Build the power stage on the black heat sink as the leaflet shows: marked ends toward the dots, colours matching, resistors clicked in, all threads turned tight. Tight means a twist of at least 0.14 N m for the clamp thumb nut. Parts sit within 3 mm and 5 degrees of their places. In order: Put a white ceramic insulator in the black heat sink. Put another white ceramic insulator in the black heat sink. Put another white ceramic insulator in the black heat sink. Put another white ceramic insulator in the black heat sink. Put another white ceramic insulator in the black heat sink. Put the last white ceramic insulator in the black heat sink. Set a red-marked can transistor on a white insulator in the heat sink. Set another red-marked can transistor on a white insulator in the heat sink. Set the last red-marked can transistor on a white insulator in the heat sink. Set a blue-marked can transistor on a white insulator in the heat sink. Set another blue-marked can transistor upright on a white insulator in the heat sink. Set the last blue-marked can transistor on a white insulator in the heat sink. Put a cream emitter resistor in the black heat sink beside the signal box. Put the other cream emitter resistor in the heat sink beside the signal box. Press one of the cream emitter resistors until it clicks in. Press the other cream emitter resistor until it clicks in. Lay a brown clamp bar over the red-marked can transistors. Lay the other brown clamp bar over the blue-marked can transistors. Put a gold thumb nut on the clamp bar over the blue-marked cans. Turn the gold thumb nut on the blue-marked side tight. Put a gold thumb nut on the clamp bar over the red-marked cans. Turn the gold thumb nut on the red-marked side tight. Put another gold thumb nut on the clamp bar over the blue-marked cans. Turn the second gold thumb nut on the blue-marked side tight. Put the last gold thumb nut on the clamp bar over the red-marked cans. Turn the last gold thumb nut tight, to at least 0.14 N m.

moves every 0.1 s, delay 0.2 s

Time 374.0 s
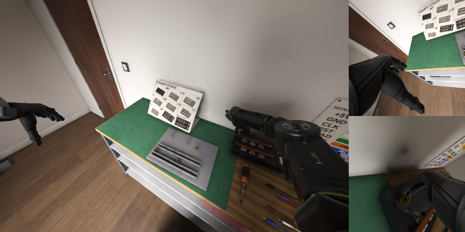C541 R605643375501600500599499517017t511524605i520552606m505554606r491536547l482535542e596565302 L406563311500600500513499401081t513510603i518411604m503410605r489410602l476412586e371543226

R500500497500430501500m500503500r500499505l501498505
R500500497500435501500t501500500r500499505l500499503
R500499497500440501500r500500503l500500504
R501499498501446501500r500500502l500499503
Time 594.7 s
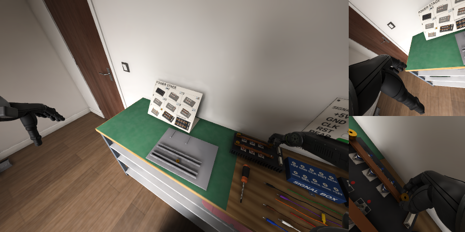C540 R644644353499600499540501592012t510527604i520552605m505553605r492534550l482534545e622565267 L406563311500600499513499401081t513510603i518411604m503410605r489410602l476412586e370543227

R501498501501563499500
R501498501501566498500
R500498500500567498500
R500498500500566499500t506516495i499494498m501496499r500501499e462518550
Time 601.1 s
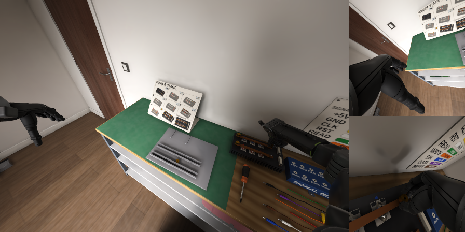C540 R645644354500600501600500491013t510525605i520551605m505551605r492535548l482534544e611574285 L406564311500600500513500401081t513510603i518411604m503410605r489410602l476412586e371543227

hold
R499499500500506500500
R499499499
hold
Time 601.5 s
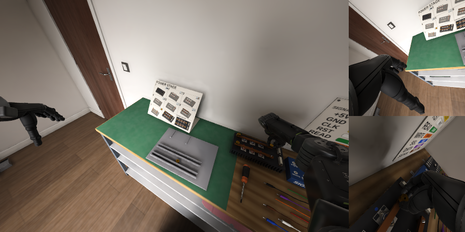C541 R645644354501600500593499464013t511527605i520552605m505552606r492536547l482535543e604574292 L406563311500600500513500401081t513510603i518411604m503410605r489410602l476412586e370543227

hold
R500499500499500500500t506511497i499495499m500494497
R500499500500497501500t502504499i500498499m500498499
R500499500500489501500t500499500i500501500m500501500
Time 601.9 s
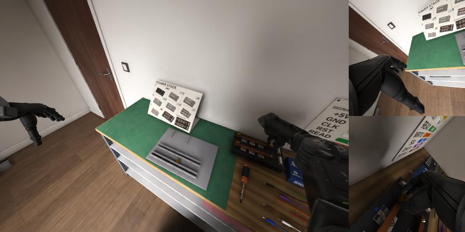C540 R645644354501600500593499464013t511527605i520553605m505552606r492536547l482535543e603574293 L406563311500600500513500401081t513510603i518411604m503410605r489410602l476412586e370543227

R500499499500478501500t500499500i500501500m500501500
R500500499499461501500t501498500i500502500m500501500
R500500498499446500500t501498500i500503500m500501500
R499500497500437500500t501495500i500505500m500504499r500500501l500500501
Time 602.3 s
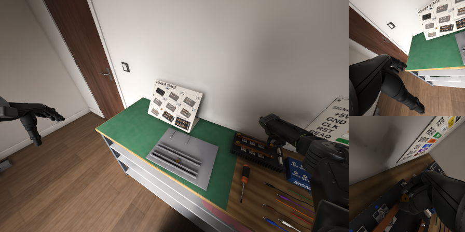C541 R645644354501600501599499486018t510524605i520554605m505555606r492536547l482535543e610572286 L406563311500600499513499401081t513510603i518411604m503410605r489410602l476412586e370543227

R499500496500433501500i500503500l500500502
R499499496500432501500t501497499r500498505l500499503e523482464
R499499497500433501500t501500500m501501500r500499503l501498505e515483473
R500499497500441501500l500499503
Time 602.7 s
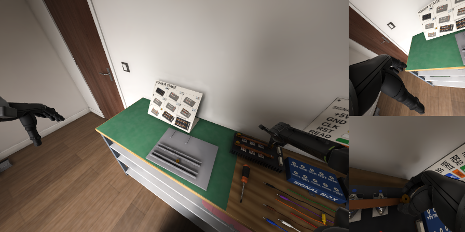C540 R644644354500600500582500558026t511520605i520558605m505558605r492535549l482534545e620567272 L406563311500600500513500401081t513510603i518411604m503410605r489410602l476412586e370543227

R502498498501450500500r500500502l500500503
R503498499502456500500m500499500
R503497500502458500500
R502497501502458500500r500500502l501500501
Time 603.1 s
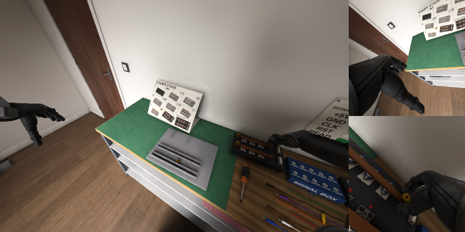C541 R644645353499600498531502595025t512521605i520558605m505558605r492534552l482533549e622565268 L406564311500600499513499401081t513510603i518411604m503410605r489410602l476412586e370543227

R501497501502457500500e489526514
R499498500502463500500r500500502
R498500499502477501500
R498500498501489500500
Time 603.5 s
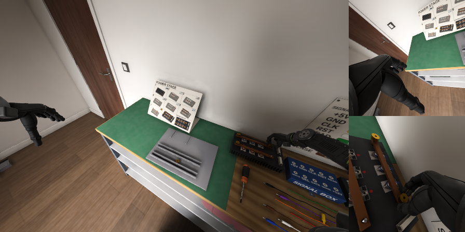C541 R645644354500600499484501599025t512521605i520558605m505558605r492534554l482533549e619571271 L406563311500600500513500401081t513510603i518411604m503410605r489410602l476412586e370543227

hold
hold
hold
Rt501504500i500498500m500497500
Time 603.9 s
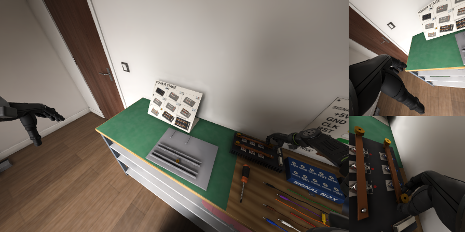C541 R645644353500600500475500597025t512521605i520558605m505558605r492534555l482533550e618573273 L406563311500600500513500401081t513510603i518411604m503410605r489410602l476412586e370543227

Rt501506500i500496500m500495500
Rm500495500
Rt500501500i500496500m500495500
Ri500496501m500495500
Ri500496500m500499499
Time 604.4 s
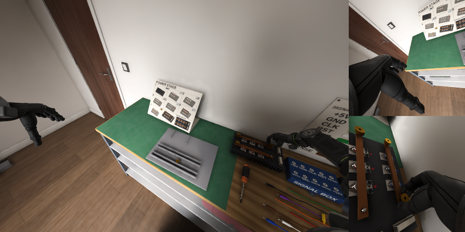C541 R645644353500600500475500597017t513524605i520554605m505553606r492534555l482533550e618573273 L406563311500600500513500401081t513510603i518411604m503410605r489410602l476412586e370543227

Ri500495500m500500499
Rt500504499i500498499m500498499
Rt501513496i499495498m500493498r500500499
Rt502520493i498491496m499489496r500500498l500500498
R500499499500502500500
R500499499500511500500r500500498
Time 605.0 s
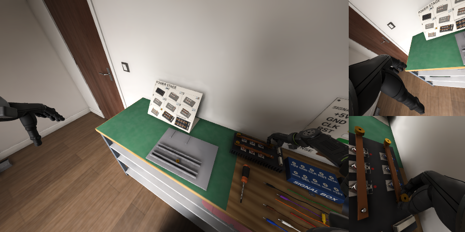C541 R645644353500600500475500597013t513525604i520551605m505551605r492534554l482533549e618573273 L406563311500600500513500401081t513510603i518411604m503410605r489410602l476412586e370543227

R500499499500522500500t501518494r500500498l501500498
R500499499500530500500t501521493i498490497m500489496r500500498
R500498499501531500500t501518494i499491497m500490496r500500498l500500498
R500498499501523500500t501521493i498490497m500489495r500500498l500500498
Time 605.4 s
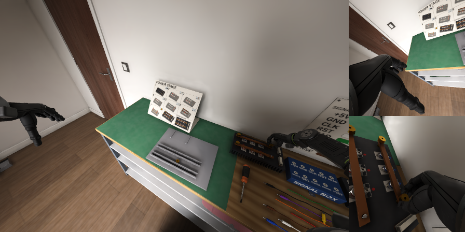C541 R645644354500600499495501600013t513525604i520550605m505551605r492534552l483533547e621570269 L406563311500600500513500401081t513510603i518411604m503410605r489410602l476412586e371543227

Rt502523491i498489496m500487494r500500498
Rt502525490i497488495m499486493r500500498l500500498
Rt502518494i498492497m499490495r500500498
Rt502519493m499489495r499501498l500501499
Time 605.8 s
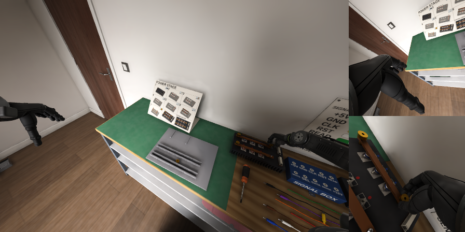C541 R645644354500600500515500599012t512526604i520549605m506551606r492534549l482533545e622567267 L406563311500600500513499401081t513510603i518411604m503410605r489410602l476412586e370543227

Rt502522492i499491497m500488495l500501499
R501499498500505500500t503526490i498489496m500487494
R501499498500513500500r500501499l500501499
R501499498500520500500m499486493
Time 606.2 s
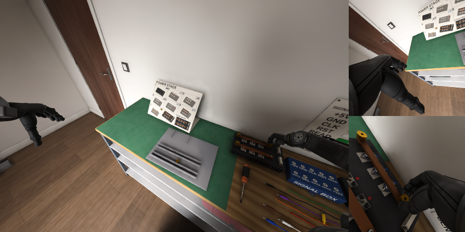C541 R645644354500600500516500599012t512526605i520549605m505551606r491535548l482534543e622567267 L406563311500600500513500401081t513510603i518411604m503410605r489410602l476412586e370543227

R501499498500525500500i498488495r500501499
R501499499501522500500
R502499499501514500500
Rt503521491i498490496m500488494
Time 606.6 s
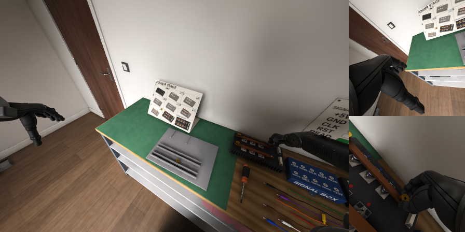C541 R645644353500600500539500592012t512526605i520549605m504551606r491536547l482535543e622565267 L406563311500600499513499401081t513510603i518411604m503410605r489410602l476412586e371543226

Rt503523491
Rt503525489i497488495m501489494
Rt503525490
R500499499500502500500
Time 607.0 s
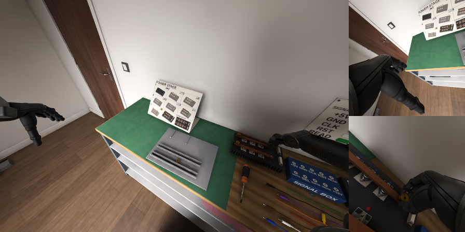C541 R645644353500600501544500590011t512526604i521550605m504550605r491536547l482535542e622565267 L406563311500600500513500401081t513510603i518411604m503410605r489410602l476412586e371543227

R500499499500509500500
R500499499500517500500
R500498499500523500500
R500498499500525500500
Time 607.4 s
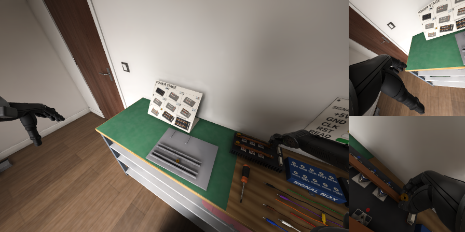C541 R645644353500600500552500585012t511526604i521550605m506550605r491536547l482535542e622565267 L406563311500600500513500401081t513510603i518411604m503410605r489410602l476412586e370543227

R500498499501518500500
Rt507525490m499487494
hold
R501499499500501500500
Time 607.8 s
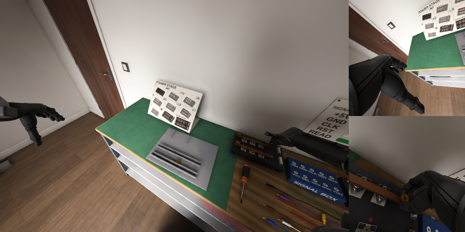C541 R645644353500600501569500572011t509526604i521549605m506551605r491536547l482535542e622566268 L406563311500600500513499401081t513510603i518411604m503410605r489410602l476412586e370543226

hold
hold
Rt508525489
R500498499500506500500
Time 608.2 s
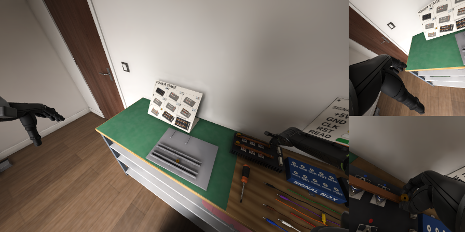C541 R645644353500600501570500571011t510526604i521549605m506551605r491536547l482535542e621566269 L406563311500600500513500401081t513510603i518411604m503410605r489410602l476412586e371543227

R500498499500516500500
R500498499500519500500
R500498499500514500500
hold
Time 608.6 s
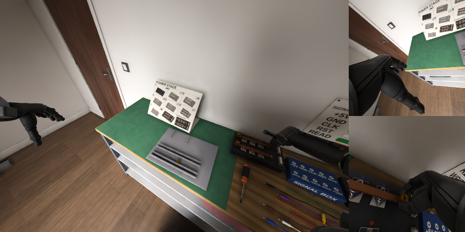C541 R645644353500600501579500562012t512526604i521549605m506550605r491536547l482535542e620567270 L406563311500600500513500401081t513510603i518411604m503410605r489410602l476412586e370543227

hold
R500499499500501500500
hold
hold
R500498499500512500500t508526489i497487495
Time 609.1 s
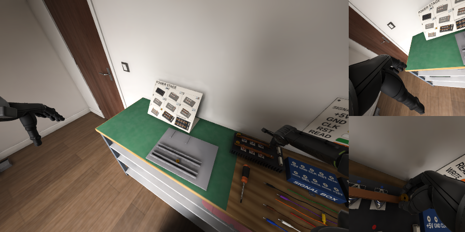C541 R645644353500600501582500557012t512526604i521549605m506550605r491536547l482535542e620568271 L406563311500600500513500401081t513510603i518411604m503410605r489410602l476412586e370543227

R500498499500522500500
R500498499500521500500
hold
hold
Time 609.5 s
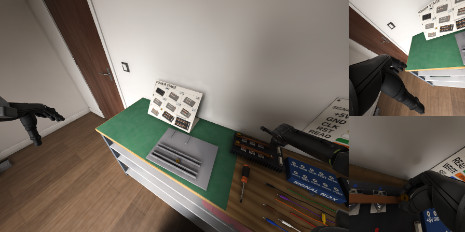C541 R645644353500600500591500542011t512526604i522549605m506551605r491536547l482535542e619569274 L406563311500600500513500401081t513510603i518411604m503410605r489410602l476412586e370543227

R500499499500502500500
hold
Rt509526489
R500499499500505500500
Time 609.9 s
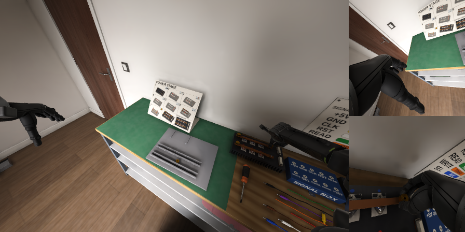C541 R645644353500600500593500538011t512526604i522549605m506551605r491536547l482535542e618570274 L406563311500600500513500401081t513510603i518411604m503410605r489410602l476412586e370543227

R500499499500515500500
R500499499500518500500e492503514
hold
R500498499500506499500t510526489
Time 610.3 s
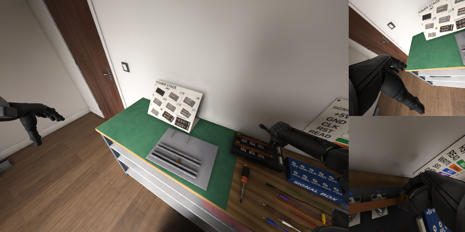C541 R645644353500600501597500526011t512526604i522548605m506551605r491536547l482535542e617571277 L406563311500600500513500401081t513510603i518411604m503410605r489410602l476412586e370543227

hold
hold
R500499499500501500500
hold
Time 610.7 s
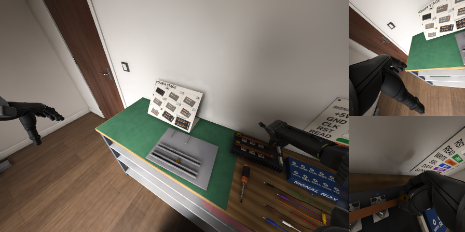C541 R645644353500600500598500521011t513526604i522548605m506551605r491536547l482535542e616570278 L406563311500600500513500401081t513510603i518411604m503410605r489410602l476412586e370543227

hold
R500499499500510500500
R500499499500518500500
R500499499500517500500
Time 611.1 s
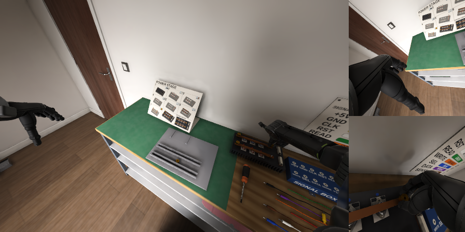C541 R645644353500600500598500519011t513526604i522548605m506551605r491536547l482535542e616570278 L406563311500600500513500401081t513510603i518411604m503410605r489410602l476412586e370543227

hold
hold
Rt510526488i495487494
hold
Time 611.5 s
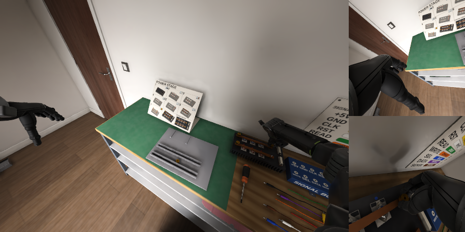C541 R645644353500600500600500504011t513526604i522548605m506551605r491536547l482535542e614572281 L406563311500600500513499401081t513510603i518411604m503410605r489410602l476412586e371543227

R500498499500501500500
Rt509526489i498487495
hold
Rt505514496i499493498m499493497
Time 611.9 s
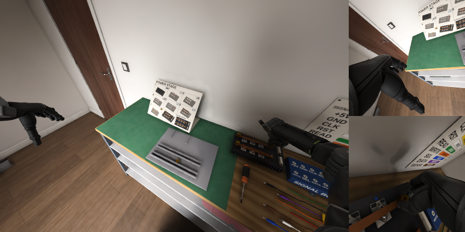C541 R645644353500600500600500504012t514525604i519550605m506551605r491536547l482535542e613572281 L406563311500600500513500401081t513510603i518411604m503410605r489410602l476412586e370543226

R500499499501499500500t499500500i499500500m500500501
R500499499500489500500t499499500i499501500m500501500
R500499499500473500500t500499500i499502500m500502500
R499499499500456500500t501499499i499502499m500502499
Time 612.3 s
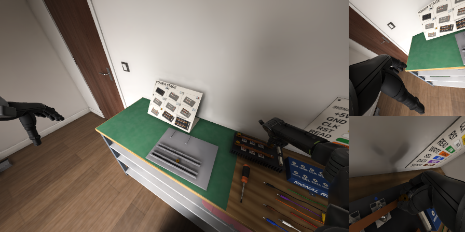C541 R645644353500600500600500507015t513523605i520551606m506552606r491536547l482535542e614571281 L406563311500600500513500401081t513510603i518411604m503410605r489410602l476412586e370543227

R499499499500443500500t501498499i499503499m500503499
R499498498501447500500t500495500i500506500m500506500r500500501l500499503
R499498498501465500500t499497500m500505500r500499505
R499498499501483500500t499499500r500499504l501498505
